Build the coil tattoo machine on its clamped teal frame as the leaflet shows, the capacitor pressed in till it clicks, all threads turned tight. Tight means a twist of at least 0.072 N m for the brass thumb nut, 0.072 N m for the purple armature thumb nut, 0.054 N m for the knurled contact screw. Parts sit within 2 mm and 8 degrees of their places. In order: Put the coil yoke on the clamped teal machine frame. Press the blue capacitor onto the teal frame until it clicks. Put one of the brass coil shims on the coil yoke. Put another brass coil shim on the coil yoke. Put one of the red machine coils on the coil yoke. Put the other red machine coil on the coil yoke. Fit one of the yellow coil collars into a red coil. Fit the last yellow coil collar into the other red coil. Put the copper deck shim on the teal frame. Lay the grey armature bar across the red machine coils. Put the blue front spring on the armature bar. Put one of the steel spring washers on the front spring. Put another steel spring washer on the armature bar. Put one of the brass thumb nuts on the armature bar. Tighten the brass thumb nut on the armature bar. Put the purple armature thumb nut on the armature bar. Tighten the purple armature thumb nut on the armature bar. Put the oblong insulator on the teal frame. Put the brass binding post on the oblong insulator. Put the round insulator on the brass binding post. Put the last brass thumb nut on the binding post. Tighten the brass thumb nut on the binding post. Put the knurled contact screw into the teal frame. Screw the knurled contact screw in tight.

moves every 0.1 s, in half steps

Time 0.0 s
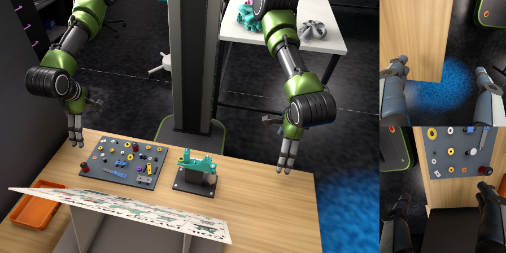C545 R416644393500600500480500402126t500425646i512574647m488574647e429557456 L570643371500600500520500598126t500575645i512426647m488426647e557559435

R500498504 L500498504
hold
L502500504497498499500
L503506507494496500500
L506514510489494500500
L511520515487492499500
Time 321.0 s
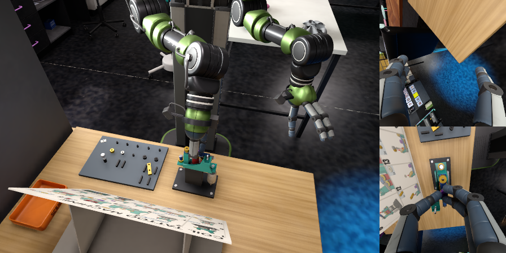C545 R504624354502600505524495597000t500490644i512509646m488506646e468573445 L584628372521572434479569569126t500575645i512426647m488426647e550583479

R496498506500626500500t500508497
R496498506500630500500i500492497m500494498
R496498506498624501500t500507497i500493497m500496498
R498498505499588503500t500503499i500498499m500499499
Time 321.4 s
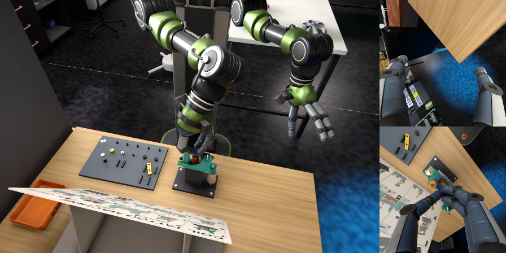C545 R504624354505600503582494557000t500489644i512509646m488505645e474567438 L584628372521572434479569569126t500575645i512426647m488426647e550583479

Rt500499500i500501500m500501500
R500494504t500498500i500502500m500503500
R499494503500496500500t500497500i500503500m500504500
R499494503502458499500t500497500i500503500
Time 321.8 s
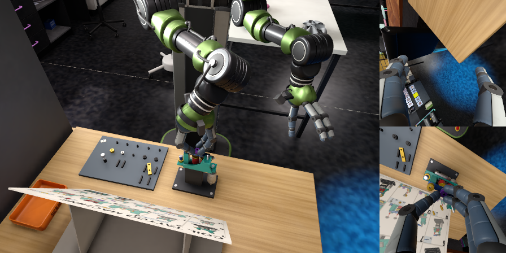C545 R504624355505600501595495532005t500487645i512511646m488507646e475565435 L584628372521572434479569569126t500575645i512426647m488426647e550583479

R500496500500418500500i500503500
R500498500500386500500t500500499m500502500
R500498500498374501500t500503501i500496500m500498501
R500500500498370501500
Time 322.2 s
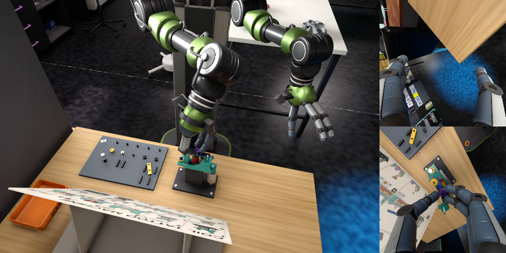C545 R504624355503600505564494577009t500486644i512513646m488510646e472570441 L584628372521572434479569569126t500575645i512426647m488426647e550583479

R500500500497376499500m500497501
R499502498497412499500t500497500i500495500m500496500
R498502501t500503499i500499500m500499500
Rt500508497i500495498m500496498
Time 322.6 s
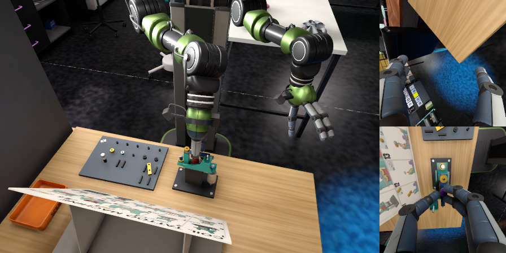C545 R505624354501600505515495599006t500486646i512510647m488507647e467574446 L584628372521572434479569569126t500575645i512426647m488426647e550583479

R496500502500504500500t500513495i500491496m500493496
R496500502500542500500t500512495i500490495m500491496
R495500504500582500500t500508497i500492497m500495498
R495500504500614500500i500492497
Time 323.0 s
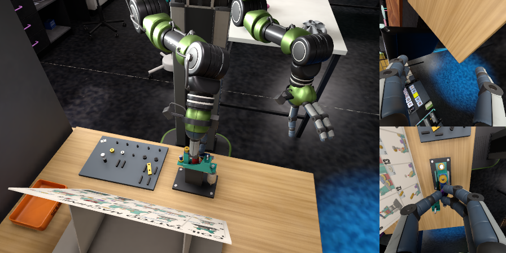C545 R505624354501600505523495597000t500490644i512509646m488502644e468573445 L584628372521572434479569569126t500575645i512426647m488426647e550583479

R496498506500626500500t500508497i500491497m500501501
R496498506500632500500t500510496i500490496m500500501
R497498508498626501500t500508497i500492497m500499500
R498498505499590503500t500503499i500498499m500500499
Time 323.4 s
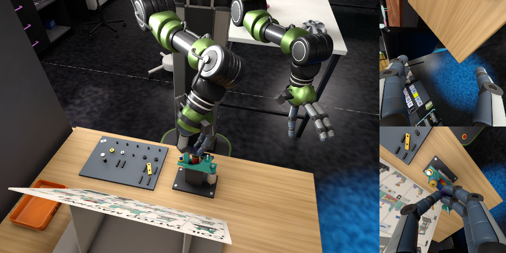C545 R504624354505600503582494557000t500490645i512509646m488502645e474567437 L584628372521572434479569569126t500575645i512426647m488426647e550583479

R498498505t500499500i500501500m500501499
R500496504t500498500i500502500m500502500
R500494504502496499500t500497500i500503500m500504501
R499494503502458499500t500496500i500504500m500505501
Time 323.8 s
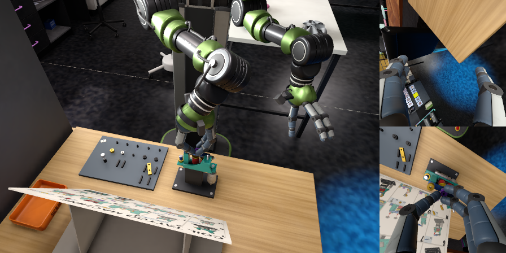C545 R504624354504600501595495531002t500488645i512511647m488502644e475565435 L584628372521572434479569569126t500575645i512426647m488426647e550583479

R499496503500418500500m500505501
R499498503500386500500t500499500m500505501
R501500502498372501500t500503501i500495500m500502503
R500500500498368501500
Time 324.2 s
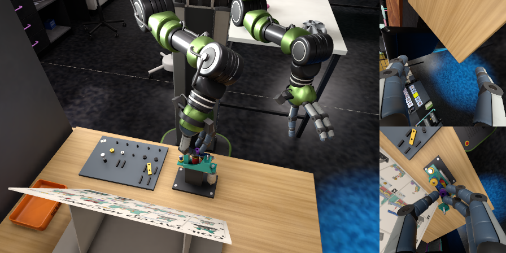C545 R504623355503600505564494576008t500485645i512514647m488507645e472570441 L584628372521572434479569569126t500575645i512426647m488426647e550583479

R499502498497374499500t500499500m500498501
R499502498497410499500i500494499m500497500
Rt500502499i500499500m500499500
Rt500508498i500495498m500496498
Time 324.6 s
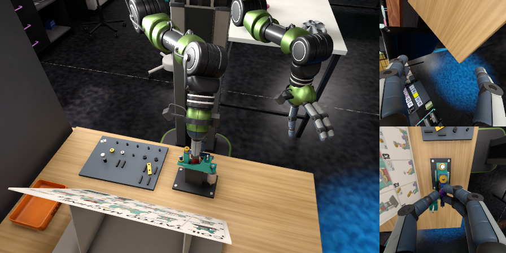C545 R505624354500600505513495599006t500485645i512510647m488506647e467574446 L584628372521572434479569569126t500575645i512426647m488426647e550583479

R497500499499504498500t500513496i500492496m500493497
R496500502499542498500t500514494i500489494m500490495
R494500502500582500500t500508496i500492496m500494497
R495500504500614500500t500508497i500493497
